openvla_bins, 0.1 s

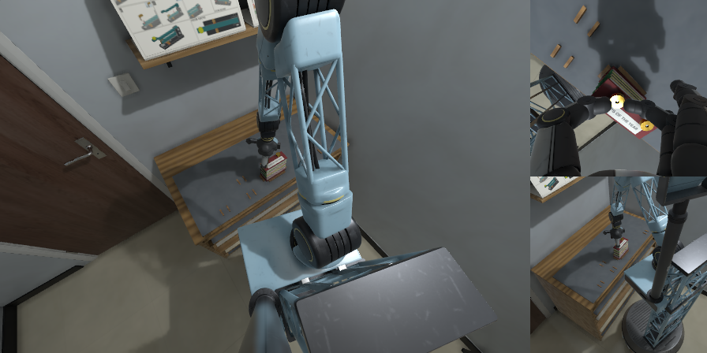R 9 -88 962, 0 50 86, 22 -84 49, 17, tips 0 -23 158, 30 94 177, 0 17 160, -30 95 176. Base. Camera 1736, 0 -50 -86

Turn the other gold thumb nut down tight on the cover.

128 128 128 128 128 128 31 128 128 128 128 128 128 128 128 128 128 128 128 128 128 128
